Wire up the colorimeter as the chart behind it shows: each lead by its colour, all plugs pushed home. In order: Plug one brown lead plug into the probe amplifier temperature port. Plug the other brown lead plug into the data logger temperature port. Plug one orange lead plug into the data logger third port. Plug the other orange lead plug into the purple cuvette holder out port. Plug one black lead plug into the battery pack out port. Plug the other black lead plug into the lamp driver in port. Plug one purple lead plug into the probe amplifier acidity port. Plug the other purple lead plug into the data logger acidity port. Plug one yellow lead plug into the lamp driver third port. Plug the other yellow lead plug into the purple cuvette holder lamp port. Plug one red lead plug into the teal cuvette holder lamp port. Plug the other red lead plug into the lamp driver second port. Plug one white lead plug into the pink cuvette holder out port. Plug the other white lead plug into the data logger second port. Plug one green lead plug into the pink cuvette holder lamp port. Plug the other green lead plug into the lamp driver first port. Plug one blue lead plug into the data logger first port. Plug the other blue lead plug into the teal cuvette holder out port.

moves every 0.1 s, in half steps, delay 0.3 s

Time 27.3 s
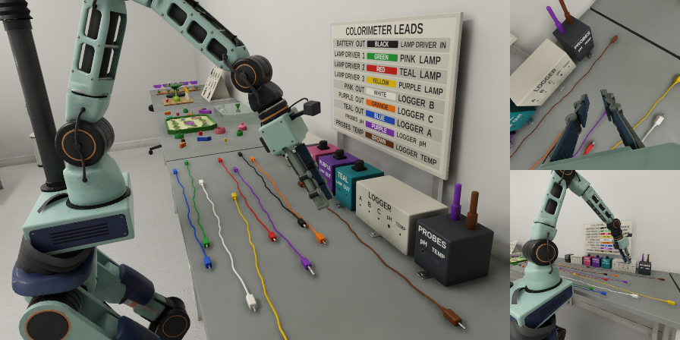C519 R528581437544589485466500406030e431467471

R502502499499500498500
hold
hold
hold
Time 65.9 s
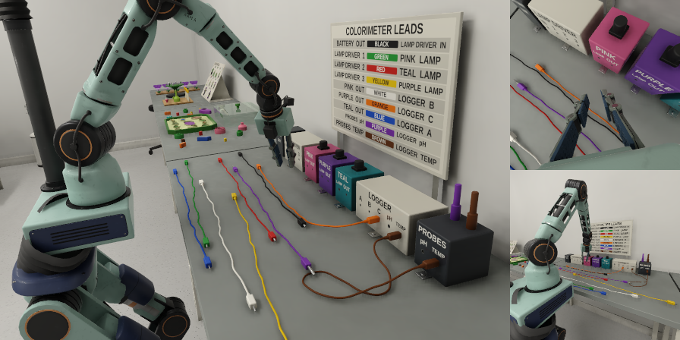C519 R514596547516591539591501460030e451477475

R456504598500472500500
R459508593502472499500
R462512584502472499500
R468520570502472499500
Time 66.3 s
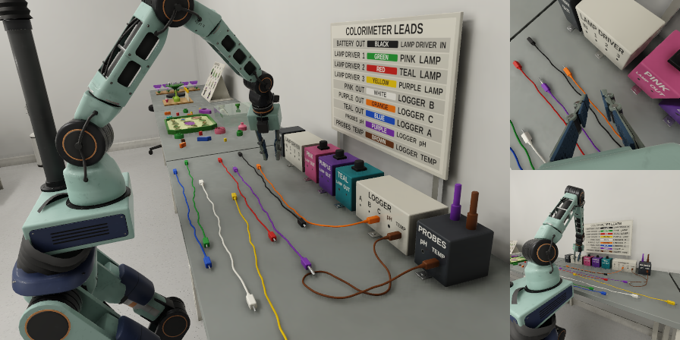C519 R506597566509591541598501478030e454481485

R477528555500476500500
R484530538500480500500
R487528527502482499500
R492522517502486499500
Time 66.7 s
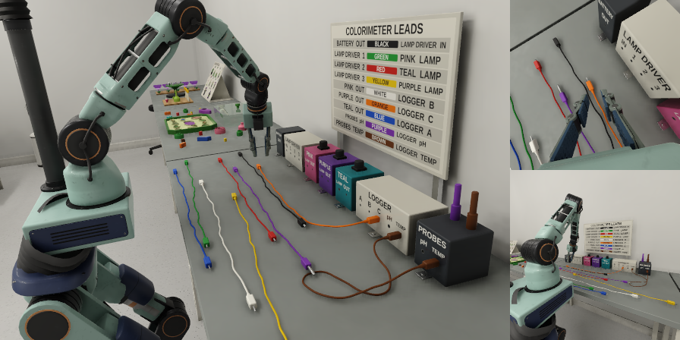C519 R496600587498591542600501502030e459488495

R495514510500492500500
R497506505
hold
hold
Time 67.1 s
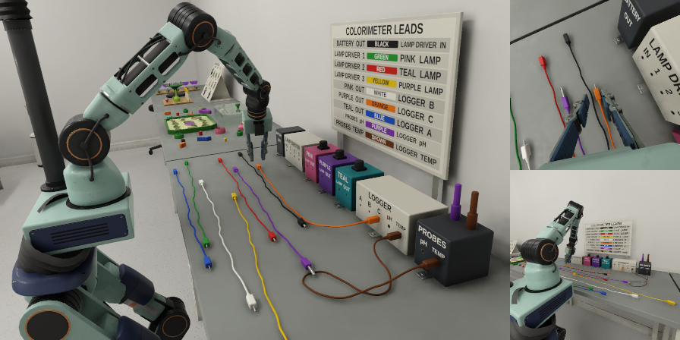C519 R493605594493590542599501515030e464495499

hold
R504506501
R507512502500498500500
R507522502
R504526501
